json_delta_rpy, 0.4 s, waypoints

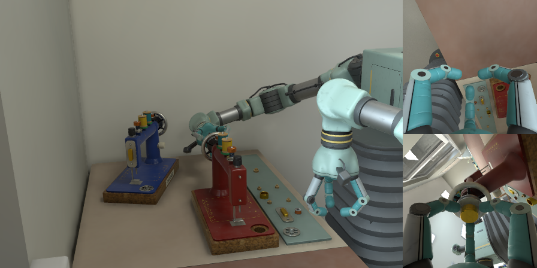R 535 -213 167, -6 100 0, -90 -6 -44, 38, tips 0 -27 133, 23 13 133, -23 13 132. L 359 301 168, 0 0 -100, 95 30 0, 33, tips 0 24 133, 21 -12 132, -21 -12 132. Base. Camera 711 1112 600, -10 -95 -29, -99 11 -3

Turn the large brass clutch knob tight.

{"right": {"position": {"x": 0.9, "y": 0.3, "z": -1.2}, "rotation": {"roll": 3.0, "pitch": -35.5, "yaw": -0.9}, "grip": 0.17, "thumb": {"thumb_x": 0.0, "thumb_y": 7.5, "thumb_z": 0.0}, "index": {"index_x": -7.5, "index_y": -4.2, "index_z": 0.1}, "middle": {"middle_x": 6.7, "middle_y": -4.1, "middle_z": 0.8}}, "left": {"thumb": {"thumb_x": 0.0, "thumb_y": 0.1, "thumb_z": 0.0}, "index": {"index_x": 0.2, "index_y": -0.2, "index_z": 0.1}, "middle": {"middle_x": -0.4, "middle_y": -0.5, "middle_z": 0.2}}, "base": {"forward": 0.1, "left": 0.0, "turn_left": 0.0}}
